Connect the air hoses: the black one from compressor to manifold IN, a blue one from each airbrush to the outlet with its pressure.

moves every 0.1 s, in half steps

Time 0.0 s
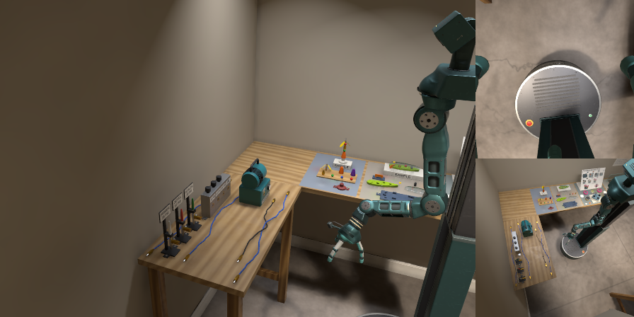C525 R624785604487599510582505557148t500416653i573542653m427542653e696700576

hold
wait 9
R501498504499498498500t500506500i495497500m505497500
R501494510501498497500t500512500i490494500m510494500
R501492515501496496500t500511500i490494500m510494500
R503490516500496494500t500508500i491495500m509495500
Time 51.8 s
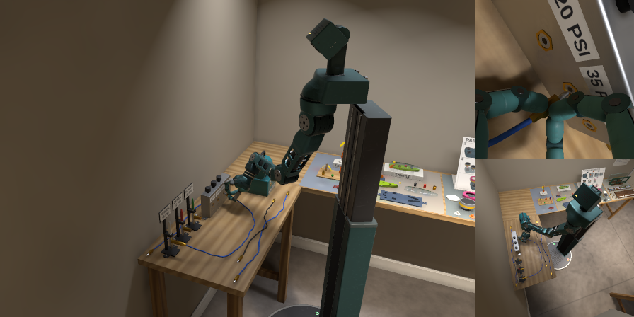C525 R493759688436573524495465593006t500483637i503501633m487507635e558699633

R487500506
R491494503
R494490502
R496490501i501500501m505496496
Rt500506496m506495495
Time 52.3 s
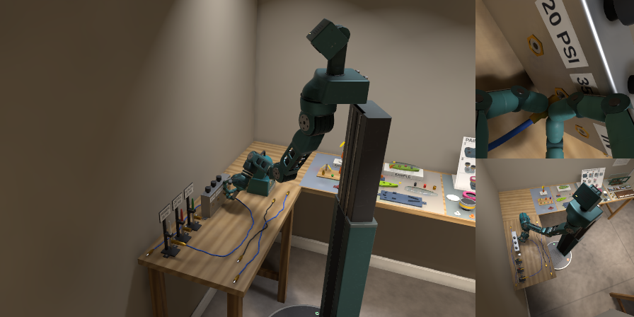C525 R491758689436573524494464593006t500483637i502501633m487507635e557698634

R498498501t500507495i499499499m507495494
Ri498499498m508494494
Rt500505497i494497496m507496496
Rt500506497i493496495m508495495
hold
Rm509495495
Rt500506497i492496494
Rt500505498i493496495
Rt500501500i497499499m503498499
Rt500499501i500500501m501500500
R498500501
R496500501
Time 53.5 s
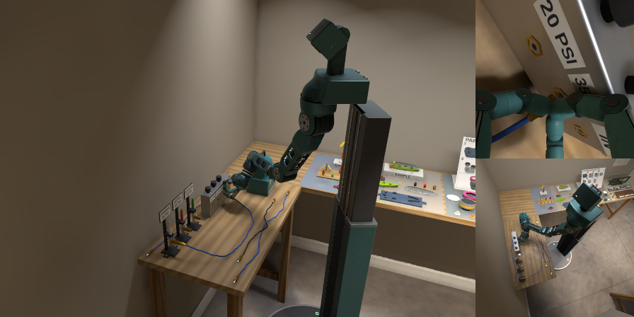C525 R491758689436573524494464593002t500487636i502501635m489506636e557698634

hold
hold
R500500500
hold
hold
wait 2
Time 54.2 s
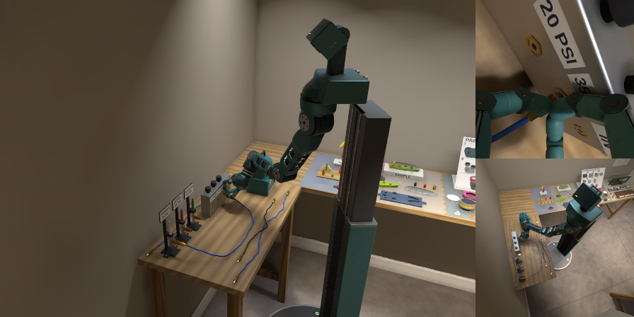C525 R491758689436573524494464593002t500487636i502501635m489506636e557698634

R502500499503502508500i501501499m501500499
R505500496505504515500t500498500i507504501m497502500
R507498495508506523500t500493501i514508502m493504501
R507498495509508526500t500491501i515509502m492505501
R506498498510508528500
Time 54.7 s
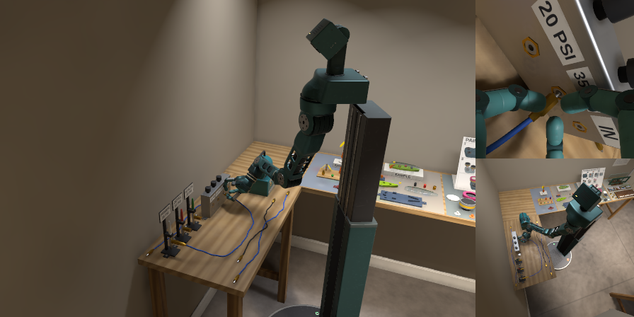C525 R492757689426559531506459591023t500480637i516509636m483510636e562702629

R504498499509508526500
R503500501507508521500
R500502500505504513500
R498506501503502508500
R498512501
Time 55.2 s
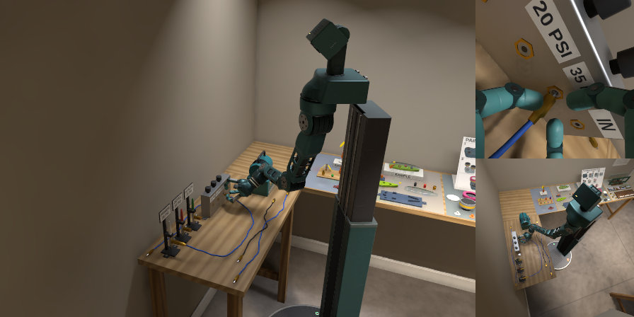C525 R492757689420546537516456588028t500478637i519511637m481511637e565704624

R498516501
R498516501
R498514501
R498510501
R498504501
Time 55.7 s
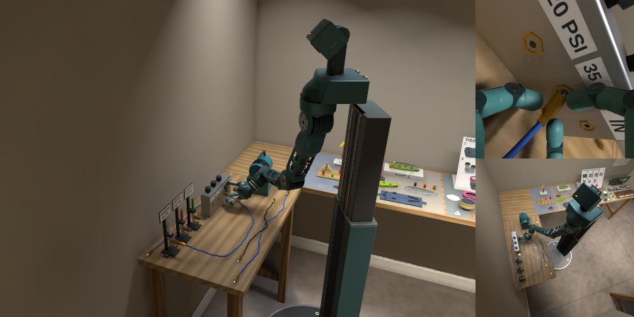C525 R492761689420546537516456588028t500478637i519511637m481511637e564703626

hold
hold
Rt500504500i497498500m503499500
R502498499t500506500i495497500m504497500
hold
Rt500504500i495497500m505497500
